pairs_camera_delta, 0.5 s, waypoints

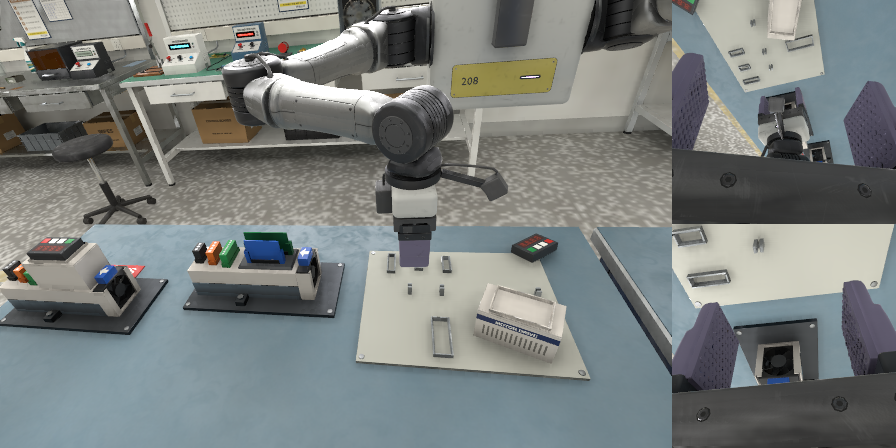R 111 23 527, 12 81 58, -11 59 -80, 72. L 324 -129 296, 3 82 57, -57 48 -67, 94. Base. Camera 476, -11 -81 -58

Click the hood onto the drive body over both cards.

R: position x=+103 y=+46 z=-23 rotation rx=-6.6 ry=+33.8 rz=-13.0 | L: position x=+0 y=+0 z=+0 | base forward=+0 left=+0 turn_left=+0.0
